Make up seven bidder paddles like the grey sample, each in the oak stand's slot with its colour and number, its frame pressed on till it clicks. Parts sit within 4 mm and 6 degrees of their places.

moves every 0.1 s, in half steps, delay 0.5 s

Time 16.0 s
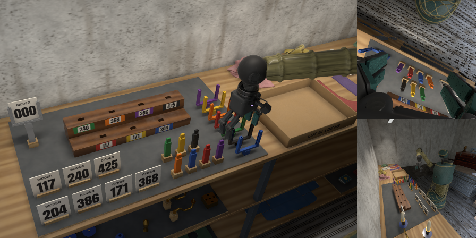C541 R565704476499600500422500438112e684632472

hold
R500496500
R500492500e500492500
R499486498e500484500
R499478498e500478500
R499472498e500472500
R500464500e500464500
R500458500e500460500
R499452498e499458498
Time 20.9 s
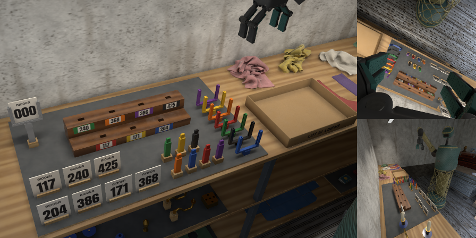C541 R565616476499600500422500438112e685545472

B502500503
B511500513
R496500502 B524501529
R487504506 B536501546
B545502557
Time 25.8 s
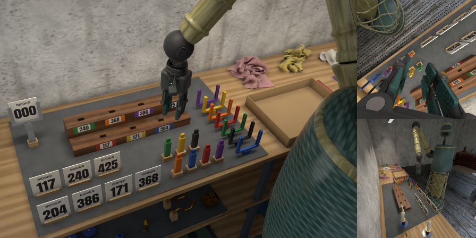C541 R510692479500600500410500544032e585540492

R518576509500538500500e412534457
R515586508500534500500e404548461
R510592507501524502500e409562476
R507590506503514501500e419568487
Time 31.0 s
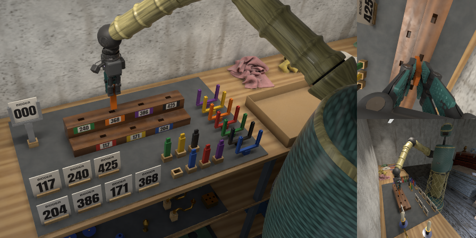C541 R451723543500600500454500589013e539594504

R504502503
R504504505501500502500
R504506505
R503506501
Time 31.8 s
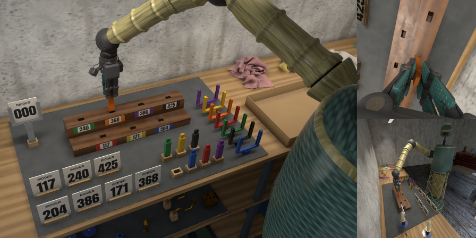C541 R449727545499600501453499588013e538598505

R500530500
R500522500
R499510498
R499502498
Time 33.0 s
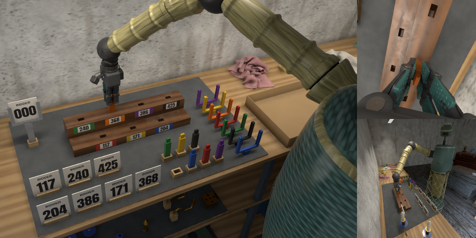C541 R449736545499600501453498588013e535603505

R503450496e517466503
R511428490
R526428479
R548446465
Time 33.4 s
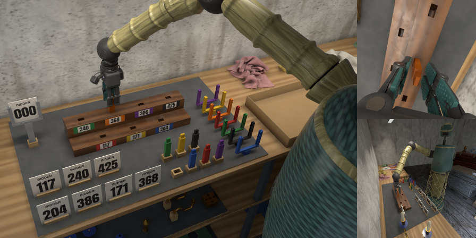C541 R449736545499600501453498588032e535604505

R565476454
R577500447e534442493
R582518444e530452493
R582524444e522458490
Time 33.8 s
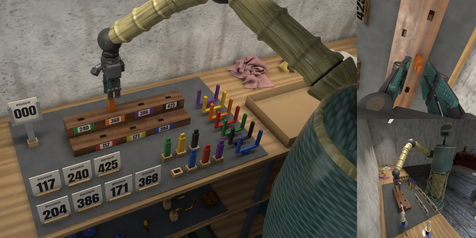C541 R451724544499600502453498588032e539596505

R581524442e516462486
R583526441e512468483
R581526442e509472481
R581528442e504474480
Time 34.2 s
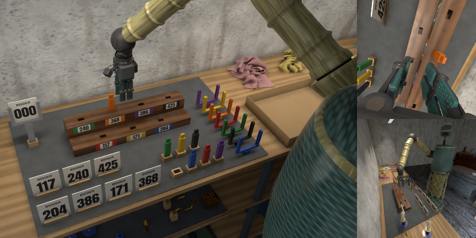C541 R466721533498600502453498588032e546580502

R582528444e499478478
R582530444e493484477
R573532448e488492479
R561538456e481504482
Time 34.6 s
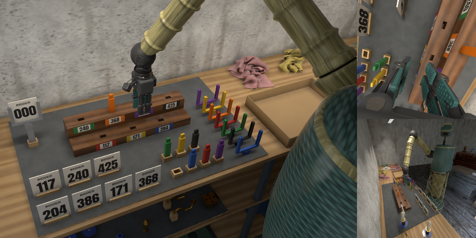C541 R484727521498600502453498588032e550571499

R541538470
R520534486
R505522497
hold
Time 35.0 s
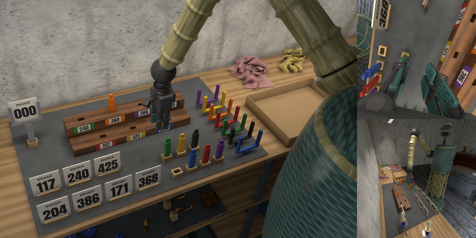C541 R501733509498600502453498588032e550566494

hold
hold
hold
R497520499
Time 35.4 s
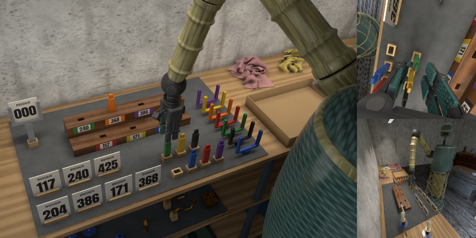C541 R509741504499600501453498588032e545568491

R497540499500502500500
R500548500
R500542500
R500528500
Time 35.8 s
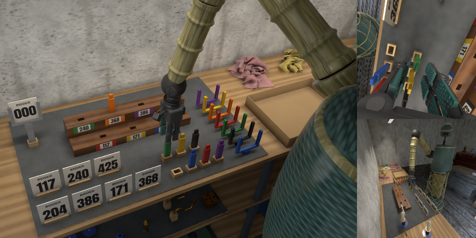C541 R509741504499600501453498588032e545569491

R501514497
R499506498
R500502500
R500500500
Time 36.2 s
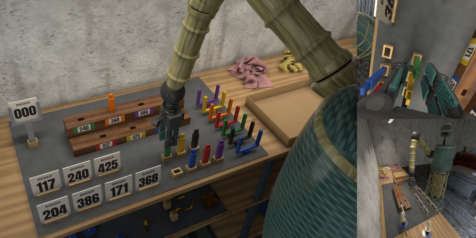C541 R509750504499600501454499589032e541575492

R502498499500500500468
hold
hold
hold
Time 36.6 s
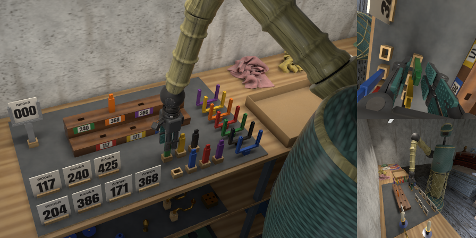C541 R509753504499600501454498589032e538579492

R500498500
R500480500
R499456498
R497428499e540442497
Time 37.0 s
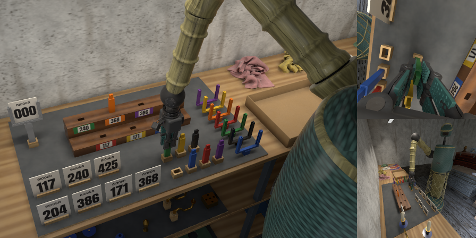C541 R509753504499600501454498589013e538579492

R489410501e552434498
R463418511e544450499
R436440519499500498500e524478504
R411464526e502506510
R395480531e485526511
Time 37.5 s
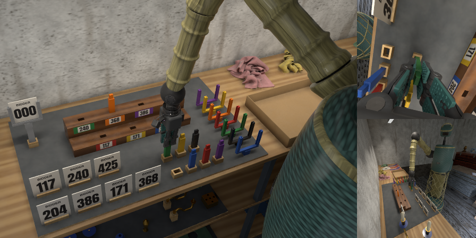C541 R509748504499600501454498589013e540575492

R391488531e476538511
R393488530e473540508
R393488530e469542505
R391486531e469546504
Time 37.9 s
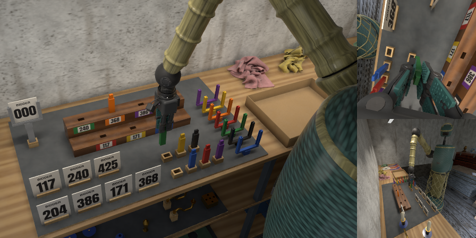C541 R501731506499600501454499589013e549564491

R393488530e466550503
R393488530e462556500
R393488530e462560498
R394488532e459568497
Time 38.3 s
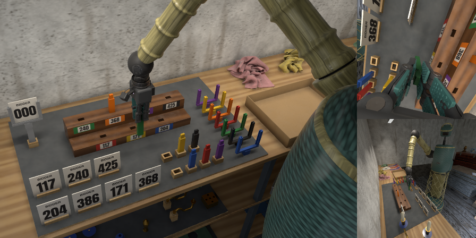C541 R478728513500600501454499589013e545572494

R391488531
R393492530
R406502526
R425512519
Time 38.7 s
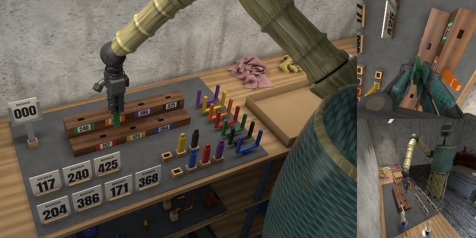C541 R455725520500600501454499589013e537583495

R455522512
R483526506
R498516501
R502504499
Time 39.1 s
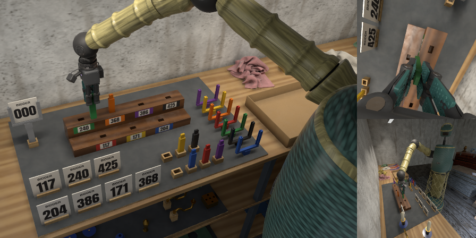C541 R431722527500600501454500589013e527600493

hold
hold
R501504502500498500500
R501506502
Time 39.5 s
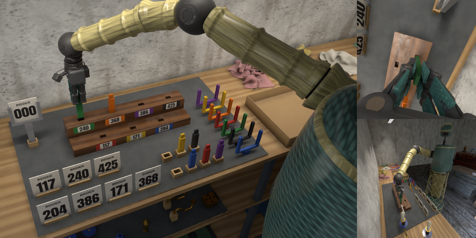C541 R421726530500600501454499589013e521614490

R502510499
R502516499
R502526499
R500534500e500528509
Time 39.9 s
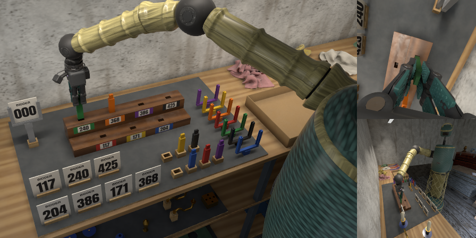C541 R421727530499600501454499589013e521614490

R499532498e498526505
R500522500
R499508498
R501502497501500502500
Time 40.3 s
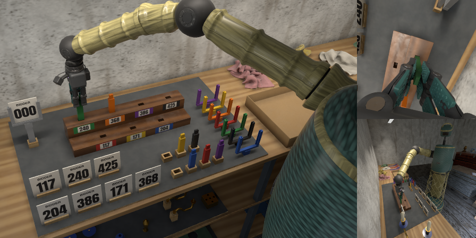C541 R421729530499600501453499588013e520616491

hold
hold
R500500500500500500519
hold
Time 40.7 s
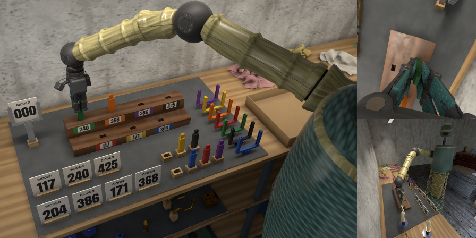C541 R421736530500600501453499589013e520621491

hold
R500500500
R500496500
R500480500
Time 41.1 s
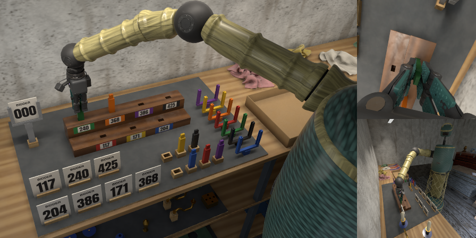C541 R421736530499600501453498589013e520620492

R502460499
R512434497
R527418496
R555430494
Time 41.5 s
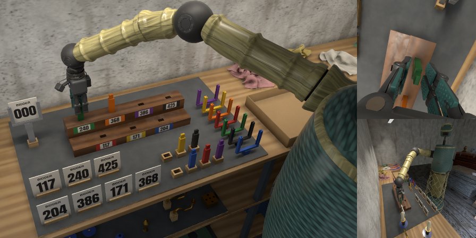C541 R421736530499600501453498589032e520621492

R582458491e550404521
R600486491e556414525
R606504490499500498500e554426521
R609516489e550438518
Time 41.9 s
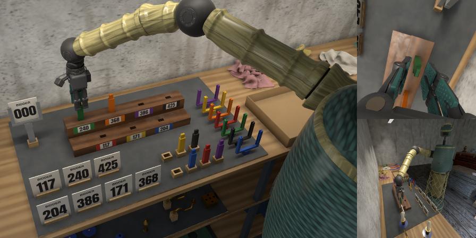C541 R422728530499600501453498588032e522613491

R609518487e548446517
R609518487
R609518489
R608518490
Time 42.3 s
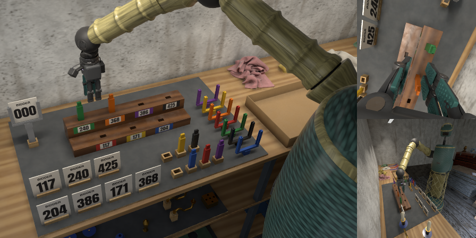C541 R438718528498600502453498588032e532592495

R607518488e542464514
R607518488e542468514
R608518490e537470509
R608518490e534472506
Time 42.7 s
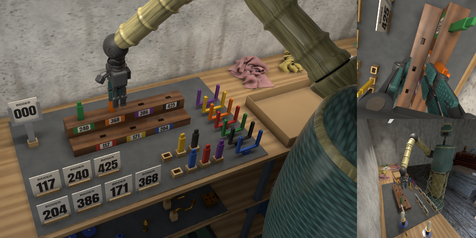C541 R461722526498600502453498588032e543579498

R607518488e532476507
R607516488e529478506
R607518488e527482505
R605520489e522486505
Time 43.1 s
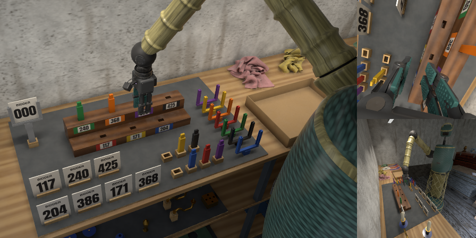C541 R485726523498600501453498588032e552571500

R603522489e518492505
R591526491e508500507
R575532491e497512508
R544534495e485520507
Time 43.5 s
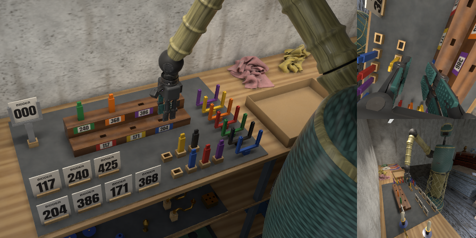C541 R508730521498600501453498588032e559565502

R516530497e483522506
R502516499
hold
hold
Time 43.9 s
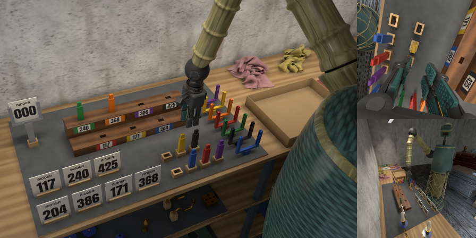C541 R530735519498600501453498588032e563563503

hold
R500520500500502500500
R500540500
R500548500
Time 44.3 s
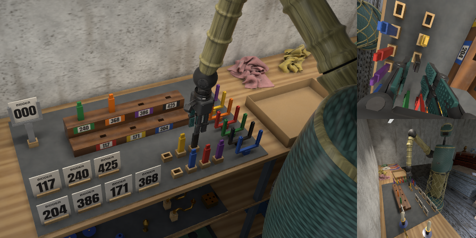C541 R536742518499600501453499588032e560567505

R498544501
R500530500
R501514497
R501504497
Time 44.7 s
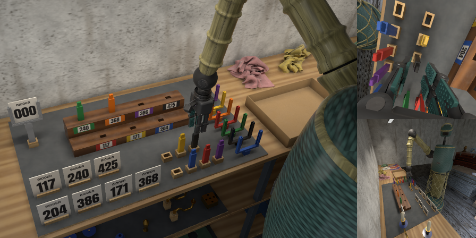C541 R536743518499600501454498589032e559568505

hold
hold
R500498500500500500468
hold
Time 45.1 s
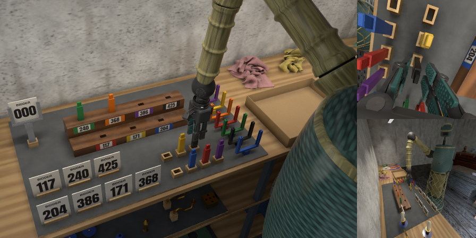C541 R536752518499600501454499589032e554576507

hold
hold
hold
hold
